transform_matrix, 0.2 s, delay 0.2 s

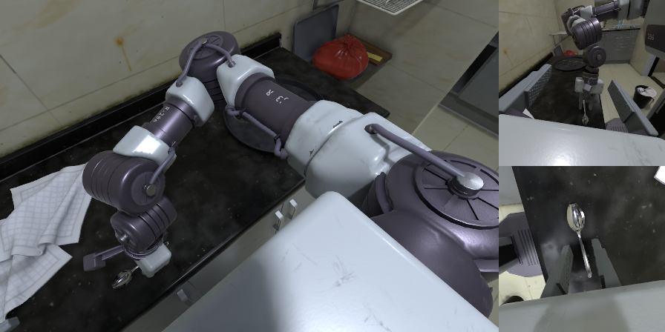R 367 51 771, 17 31 -94, 97 10 21, 34. L 357 179 1009, 7 -100 -7, -95 -4 -32, 104. Camera 109 -44 1346, 43 -37 -82, -64 -77 0
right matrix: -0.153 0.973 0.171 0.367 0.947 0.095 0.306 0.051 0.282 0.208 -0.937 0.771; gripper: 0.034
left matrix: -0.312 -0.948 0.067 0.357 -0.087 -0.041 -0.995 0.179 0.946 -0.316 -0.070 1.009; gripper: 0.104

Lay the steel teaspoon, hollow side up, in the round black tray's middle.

right matrix: -0.141 0.974 0.175 0.370 0.949 0.082 0.305 0.054 0.283 0.209 -0.936 0.754; gripper: 0.016
left matrix: -0.313 -0.947 0.067 0.357 -0.088 -0.041 -0.995 0.179 0.946 -0.317 -0.070 1.009
